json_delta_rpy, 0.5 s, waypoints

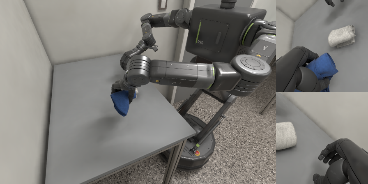R 408 -285 274, 35 -1 -94, 94 0 35, 34, tips 15 22 124, 21 71 126, 4 72 125, -12 72 122, -28 74 109. L 582 -2 304, 5 0 -100, -2 100 0, 16, tips 15 -32 124, 21 -63 125, 4 -63 125, -12 -58 122, -27 -60 110. Base. Camera 793 406 707, -43 -65 -62, -83 56 0

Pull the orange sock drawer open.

{"right": {"position": {"x": -17.2, "y": -29.1, "z": -10.9}, "rotation": {"roll": 0.5, "pitch": -9.0, "yaw": -8.0}, "thumb": {"thumb_x": 0.1, "thumb_y": -0.3, "thumb_z": 0.1}, "index": {"index_x": 0.0, "index_y": 0.2, "index_z": 0.0}, "ring": {"ring_x": 0.0, "ring_y": 0.1, "ring_z": 0.0}, "little": {"little_x": 0.1, "little_y": 0.1, "little_z": 0.0}}, "left": {"position": {"x": -8.6, "y": -13.9, "z": -0.1}, "rotation": {"roll": 0.0, "pitch": 2.7, "yaw": 0.8}, "grip": 0.15, "thumb": {"thumb_x": -0.1, "thumb_y": -0.8, "thumb_z": -0.1}, "index": {"index_x": 0.0, "index_y": 0.4, "index_z": -0.1}, "middle": {"middle_x": 0.0, "middle_y": 0.2, "middle_z": 0.0}, "ring": {"ring_x": 0.1, "ring_y": -0.4, "ring_z": 0.0}, "little": {"little_x": 0.3, "little_y": -0.7, "little_z": 0.0}}, "base": {"forward": 0.8, "left": -0.4, "turn_left": 0.0}}
